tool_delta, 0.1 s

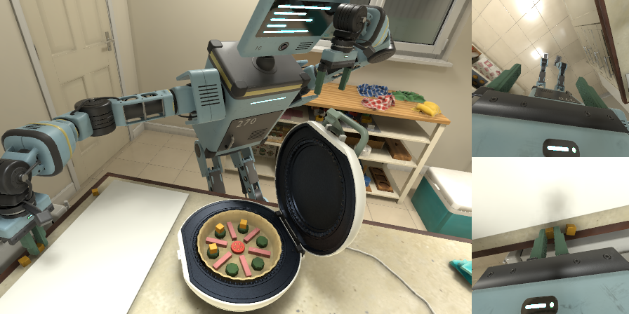R -436 554 407, 0 100 -1, -19 -1 -98, 15. L 334 261 851, 0 100 0, -85 0 -53, 110. Base. Camera 571, 4 55 84, 100 -7 0

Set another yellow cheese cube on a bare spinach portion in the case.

R505500474500500500499 L500500500 B500500500
